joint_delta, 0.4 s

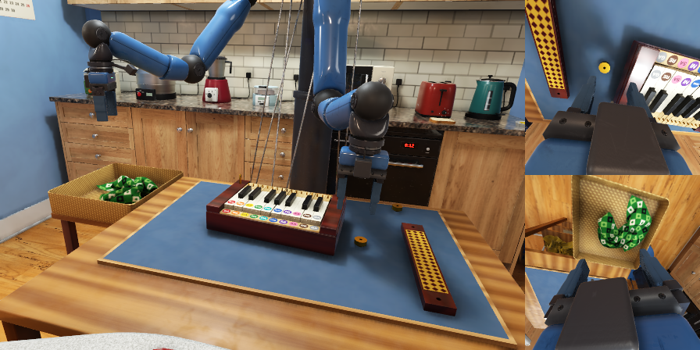R joints -6 35 78 0 -114 36, 623 -160 227, 0 0 -100, -50 -87 0, 94. L joints 55 7 99 1 -106 -20, 308 536 106, 0 -1 -100, 57 -82 1, 58. Torso joints 768. Base. Camera 886 913 401, -60 -73 -33, -78 62 3

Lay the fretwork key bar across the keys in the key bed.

R500500499500500500500 L624615317494570389500
